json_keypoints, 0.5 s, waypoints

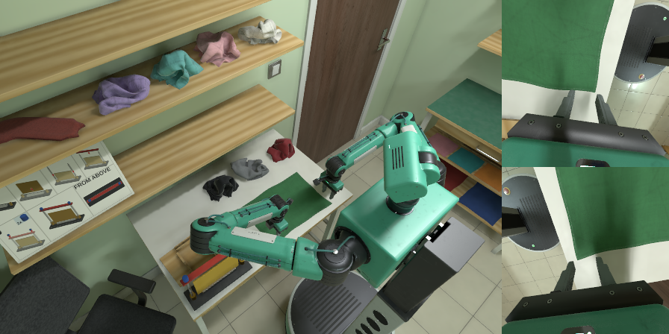R 398 -185 78, -1 0 -100, 100 -6 -1, 41. L 409 156 78, 0 1 -100, -100 4 0, 41. Base. Camera -85 673 1405, 50 -39 -77, -63 -78 -1
{"right": {"points": [399.2, -185.6, 198.4, 367.2, -183.4, 78.7, 428.5, -187.1, 78.0]}, "left": {"points": [409.3, 154.1, 197.8, 379.1, 156.7, 77.8, 439.9, 154.4, 77.8]}, "base": [0.0, 0.0, 0.000]}

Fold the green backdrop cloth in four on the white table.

{"right": {"points": [395.5, -191.7, 186.5, 363.4, -190.9, 66.8, 424.8, -191.9, 66.1]}, "left": {"points": [405.8, 152.1, 182.8, 376.0, 155.0, 62.7, 436.8, 152.8, 62.9]}, "base": [0.0, 0.0, -0.001]}
